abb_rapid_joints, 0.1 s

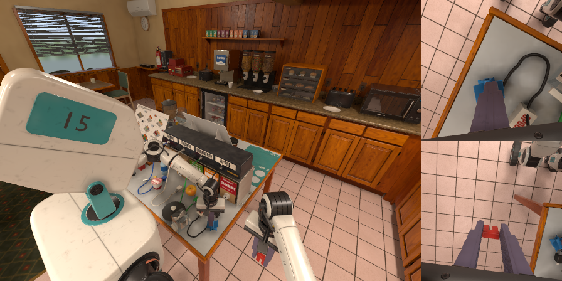R joints 96 78 -73 120 -77 109 -135, 344 -356 277, 0 0 -100, 1 100 0, 29. L joints 97 -5 -117 77 -76 65 -67, 442 -68 69, 1 -1 -100, -59 81 -1, 0. Torso joints 392. Base. Camera 10 -413 900, 66 54 -52, 63 -77 1
T_ROB_R: MoveAbsJ [96.4,78.0,-73.0,120.3,-76.5,109.3,-134.9], vmax, fine, tool0;
T_ROB_R: g_MoveTo 29.0;
T_ROB_L: MoveAbsJ [97.5,-4.9,-117.0,76.5,-75.7,64.7,-67.1], vmax, fine, tool0;
T_ROB_L: g_MoveTo 0.0;
Set_torso [392.5];
Set_base [0.0,0.0,0.0];

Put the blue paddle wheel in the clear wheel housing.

T_ROB_R: MoveAbsJ [96.5,78.0,-72.9,120.3,-76.4,109.5,-134.9], vmax, fine, tool0;
T_ROB_R: g_MoveTo 0.1;
T_ROB_L: MoveAbsJ [98.4,-4.4,-116.1,76.2,-74.5,66.4,-67.7], vmax, fine, tool0;
T_ROB_L: g_MoveTo 26.0;
